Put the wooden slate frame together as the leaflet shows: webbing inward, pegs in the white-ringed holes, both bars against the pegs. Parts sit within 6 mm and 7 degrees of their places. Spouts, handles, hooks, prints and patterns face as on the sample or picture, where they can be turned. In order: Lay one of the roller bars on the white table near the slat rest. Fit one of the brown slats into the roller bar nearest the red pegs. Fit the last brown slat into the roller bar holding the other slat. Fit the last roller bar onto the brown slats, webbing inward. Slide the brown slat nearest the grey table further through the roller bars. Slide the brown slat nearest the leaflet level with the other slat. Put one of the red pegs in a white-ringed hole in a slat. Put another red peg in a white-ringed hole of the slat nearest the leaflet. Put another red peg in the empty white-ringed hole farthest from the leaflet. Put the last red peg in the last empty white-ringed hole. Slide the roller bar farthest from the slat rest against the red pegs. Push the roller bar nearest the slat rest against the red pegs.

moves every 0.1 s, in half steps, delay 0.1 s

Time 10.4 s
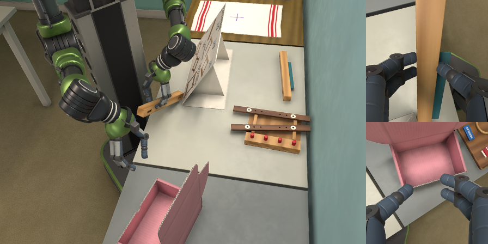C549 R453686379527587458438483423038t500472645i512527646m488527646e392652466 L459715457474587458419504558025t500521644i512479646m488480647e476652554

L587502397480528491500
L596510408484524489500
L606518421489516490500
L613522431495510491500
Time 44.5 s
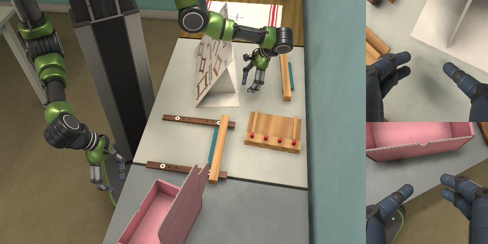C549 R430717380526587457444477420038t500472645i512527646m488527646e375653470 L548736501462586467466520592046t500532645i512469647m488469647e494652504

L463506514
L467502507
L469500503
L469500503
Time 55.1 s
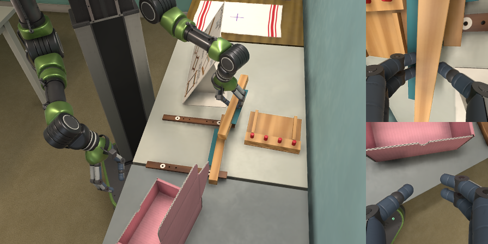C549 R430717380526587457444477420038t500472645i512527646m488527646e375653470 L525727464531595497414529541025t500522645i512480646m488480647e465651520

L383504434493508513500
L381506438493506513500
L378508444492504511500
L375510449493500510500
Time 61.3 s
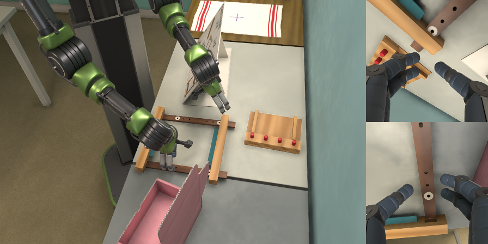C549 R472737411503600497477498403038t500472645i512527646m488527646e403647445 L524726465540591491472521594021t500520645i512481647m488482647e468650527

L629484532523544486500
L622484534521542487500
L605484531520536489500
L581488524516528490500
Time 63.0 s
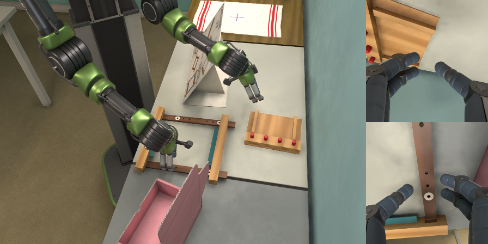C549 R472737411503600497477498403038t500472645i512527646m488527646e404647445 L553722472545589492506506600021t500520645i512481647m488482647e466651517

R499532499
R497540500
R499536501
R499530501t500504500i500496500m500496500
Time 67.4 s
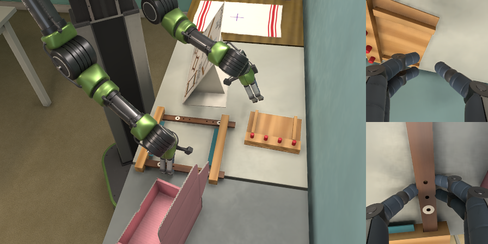C549 R469745411497600496478495403021t500480645i512518647m488518646e408645442 L553722472545589492506506600021t500520645i512481647m488482647e466651517

R476500507
R476500507t500509497i500492497m500492497
R480500506t500503499i500497499m500497499
R484500504t500499500i500501500m500501500
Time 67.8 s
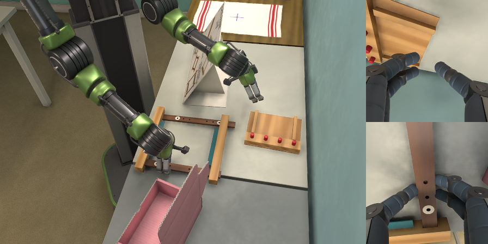C549 R466744412497600496478495403021t500480645i512518647m488518646e403647445 L553722472545589492506506600021t500520645i512481647m488482647e466651517

Rt500498500i500502500m500502500
Rt500497500i500503500m500503500
Rt500496500i500504500m500504500
Rt500494500i500507500m500507500
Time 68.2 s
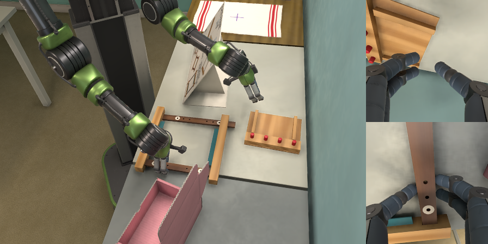C549 R464745412497600496478495403027t500476645i512520647m488520646e403647445 L553722472545589492506506600021t500520645i512481647m488482647e466651517

Rt500497500
hold
R499488501t500499501 L503498508
R500474503 L510494516
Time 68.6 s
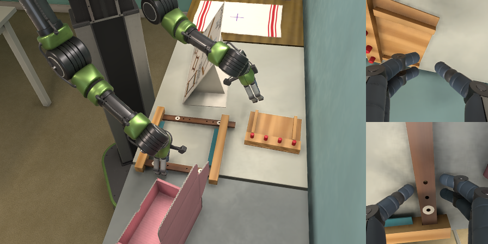C549 R464745412497600496478495403037t500473645i512526647m488526647e403647445 L553722472545589492506506600021t500520645i512481647m488482647e466651517

R506460523501500499500 L527488530
R514452548 L542482545
R526456579500500497500 L557478559
R534466605500500497500 L562478565
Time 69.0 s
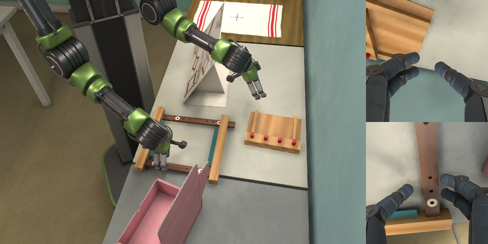C549 R466738417498600496478496403038t500471646i512527647m488527647e398650451 L558720477545589492506506600021t500520645i512481647m488482647e465651515

R541480620501500496500 L555480558
R544488626501500496500 L542484545
R544496626503500494500 L525488528
R544500626 L514492517
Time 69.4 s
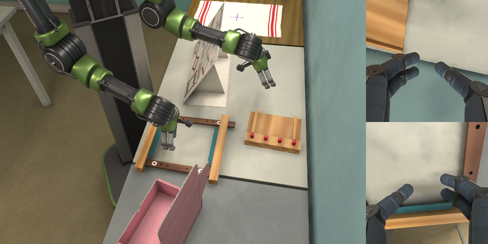C549 R474734437500600496478496403038t500471646i512527647m488527647e396651458 L567717487545589492506506600021t500520645i512481647m488482647e465652511

R541504623503502494500
R540506619
R533506600501500496500
R526506579501500496500
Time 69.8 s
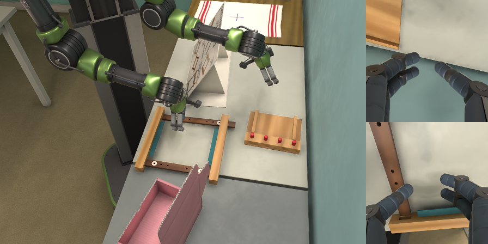C549 R481735458502600497477497403038t500471646i512527647m488527647e397651462 L569717488545589492506506600021t500520645i512481647m488482647e465652511

R516504552
R507502530
R501500513
R499500504
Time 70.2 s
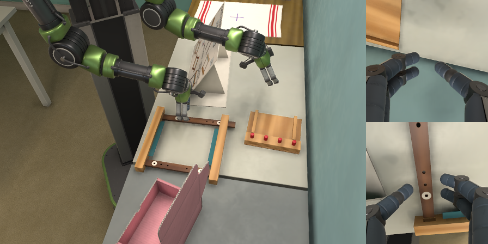C549 R484736466503600497477498403038t500471646i512527647m488527647e398651463 L569717488545589492506506600021t500520645i512481647m488482647e465652511

R499500501
hold
hold
R497508500
R499520499
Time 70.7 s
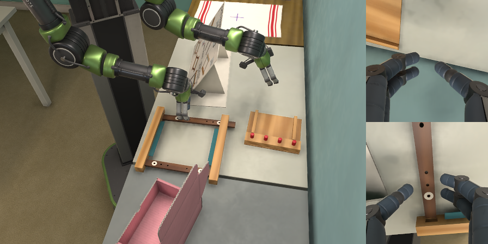C549 R484737467503600498477498403038t500471646i512527647m488527647e398651463 L569717488545589492506506600021t500520645i512481647m488482647e465652511

R499532499499500499500
R500540500
R499538501
R499532501t500505500i500496500m500496500
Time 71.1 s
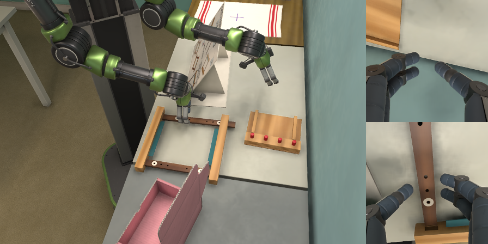C549 R485743467504600497477498403038t500471646i512527647m488527647e401650463 L569717488545589492506506600021t500520645i512481647m488482647e465652511

R499520501t500506500i500495500m500495500
R499512501t500506500i500495500m500495500
Rt500506500i500495500m500495500
Rt500506500i500495500m500495500
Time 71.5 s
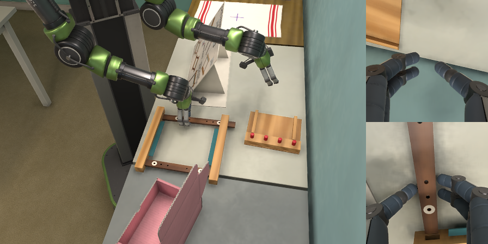C549 R485746467504600497477498403026t500478646i512521647m488521646e403650462 L569717488545589492506506600021t500520645i512481647m488482647e465652511

Rt500506500i500495500m500495500
Rt500502499i500499500m500499500
R496502499t500507497i500496498m500496498
Rt500512495i500492497m500492497
R501496499500500503500t500514494i500490496m500490496
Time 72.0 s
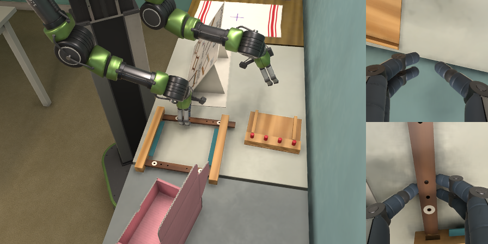C549 R485746467504600497477498403022t500481645i512520647m488520646e403650462 L569717488545589492506506600021t500520645i512481647m488482647e465652511

R506492497501500507500t500513495m500490497
R507490496501500507500i500490497
R506490497501498507500
hold
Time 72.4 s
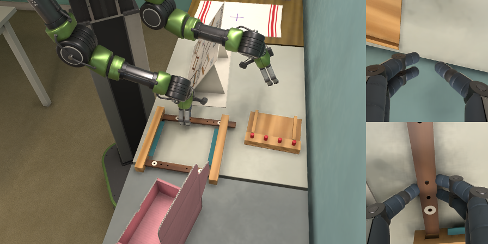C549 R486745466501600498477498403021t500482645i512519646m488520646e405649462 L569717488545589492506506600021t500520645i512481647m488482647e465652511

R500496500
hold
hold
hold
R500498503500502500500
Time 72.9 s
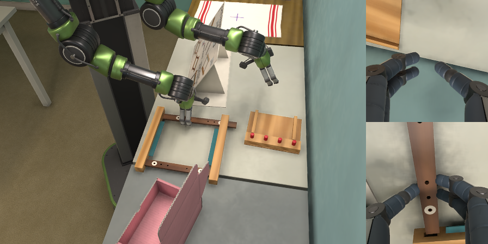C549 R486744466499600498478498403021t500482645i512519646m488520646e407648462 L569717488545589492506506600021t500520645i512481647m488482647e465652511

R501498504499504501500
R501498504
hold
hold
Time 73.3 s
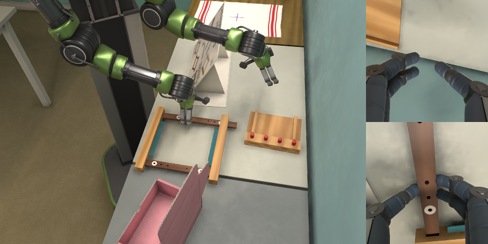C549 R486744466498600498476497403021t500482645i512519646m488520646e407648462 L569717488545589492506506600021t500520645i512481647m488482647e465652511

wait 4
R497498500
hold
hold
hold
R494500503497500500500
R490500504
R487500504
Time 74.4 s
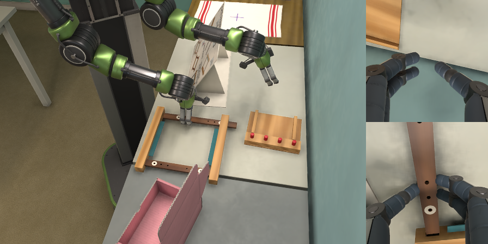C549 R486744466498600497476496403021t500482645i512519646m488520646e407648462 L569717488545589492506506600021t500520645i512481647m488482647e465652511

R487498504t500511496m500489496
R487498504
R490498504
R493498501
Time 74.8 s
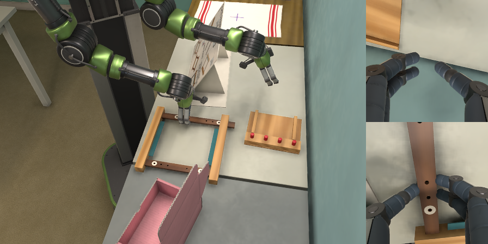C549 R484744467498600496476496403021t500481645i512519646m488519646e404649462 L569717488545589492506506600021t500520645i512481647m488482647e465652511

R494498500
R493500499
R493502501
R492502503
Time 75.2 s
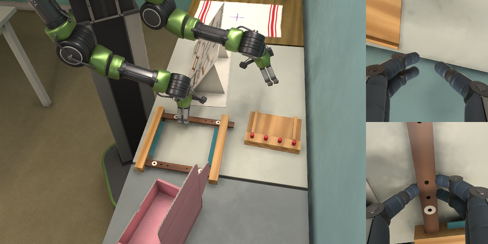C549 R484744467498600496476496403021t500481645i512519646m488519646e404649462 L569717488545589492506506600021t500520645i512481647m488482647e465652511

R492500506
R487498504
R480498506
R475498506
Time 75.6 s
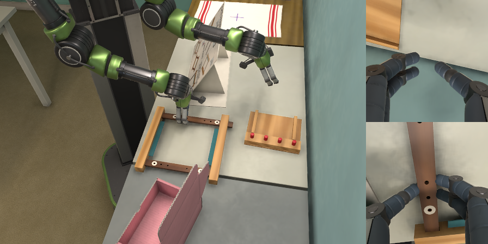C549 R482744467498600496476496403021t500481645i512519646m488519646e403650463 L569717488545589492506506600021t500520645i512481647m488482647e465652511

R475498506t500509498i500492498m500492498
R477498506t500503499i500497499m500497499
R484500504t500499500i500501500m500501500
R492500503t500498500i500502500m500502500
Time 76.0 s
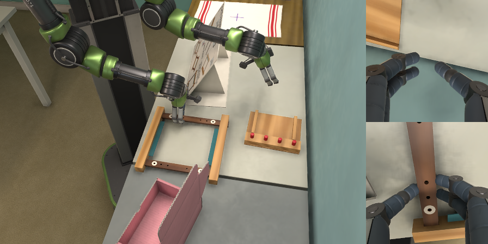C549 R479744468498600496476496403022t500480645i512519647m488520646e398651463 L569717488545589492506506600021t500520645i512481647m488482647e465652511

Rt500497500i500503500m500503500
Rt500496500i500504500m500504500
Rt500494500i500505500m500505500
Ri500504500
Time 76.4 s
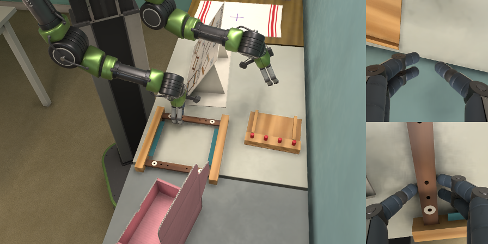C549 R478744468498600496476496403032t500475645i512524647m488524646e397651463 L569717488545589492506506600021t500520645i512481647m488482647e465652511

Ri500503500
R497490500 L500500494501502501500
R497478500t500499500m500501500 L503504483501504504500
R492452500500500494500t500498500i500501500m500502500 L508510458504510510500
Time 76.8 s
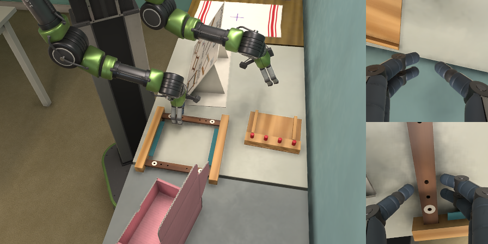C549 R478743468498600496476496403037t500472645i512527647m488526646e397651464 L569717487545589492507505600021t500520645i512481647m488482647e466652510

R484424499499500487500i500501500 L515518431507516516500
R467402493497500477500t500499500m500501500 L523522407510524521500
R448392487497500472500 L525526392510528527500
R428392482496500467500 L527528383509530528500
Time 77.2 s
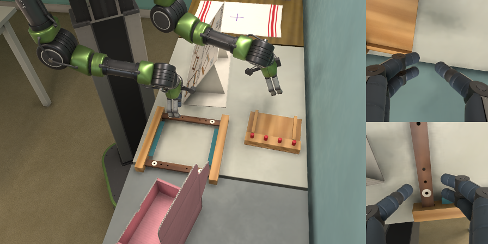C549 R474728467509599495476498403040t500471645i512528647m488528646e381653465 L572721473533594492518501598021t500520645i512481647m488482647e478653505

R414396479497500466500 L527528380507532530500
R402404476496500465500 L527530380506532528500
R394414473496500465500 L527530380504532530500
R388426470496500467500 L527530383503532528500
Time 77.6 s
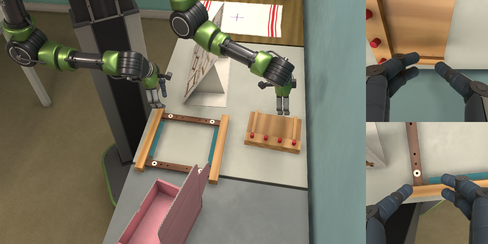C549 R459711463529595493476501403040t500471645i512528647m488528646e355651472 L577727452515599492536502593021t500520645i512481647m488482647e496651491

R385440470496498467500 L528526387501530527500
R395458475497498472500 L524522402500526523500
R412476480496500476500 L517518424499520518500
R439490487496500484500 L510512450499514513500
